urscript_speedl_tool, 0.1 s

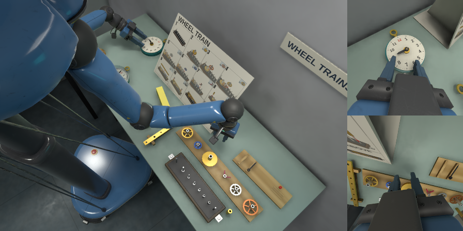R 184 877 371, 0 100 1, 89 1 -45, 30. L -179 913 955, 73 66 -15, -20 0 -98, 50. Base. Camera 955, -1 88 47, 100 1 0

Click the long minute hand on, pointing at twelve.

speedl(in_tool([-0.081, 0.225, -0.008, -0.05, 0.01, 0.52]), a=5) # right
rq_move(172) # right
speedl(in_tool([0.000, 0.000, 0.000, 0.00, 0.00, 0.00]), a=5) # left
rq_move(120) # left
set_base([0.000, 0.000, 0.00])
